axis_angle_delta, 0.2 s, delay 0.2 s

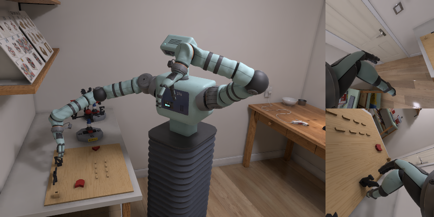R 553 -419 82, 20 -7 -98, 34 94 0, 64, tips 13 2 105, 17 77 105, 3 80 105. L 423 200 500, 0 0 -100, -100 0 0, 81, tips 13 10 103, 18 -89 104, 3 -90 105. Base. Camera 1158 757 807, -74 -58 -34, -63 78 4

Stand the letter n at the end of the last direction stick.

right position: 0.1 0.1 -1.6; rotation: -0.29 0.96 0.01 0.7; gripper: 3.4; thumb: 0.0 1.4 0.0; index: 0.0 -1.5 0.0; middle: 0.0 -1.8 0.0
left position: 0.0 0.0 0.0
base: 0.0 0.0 0.0
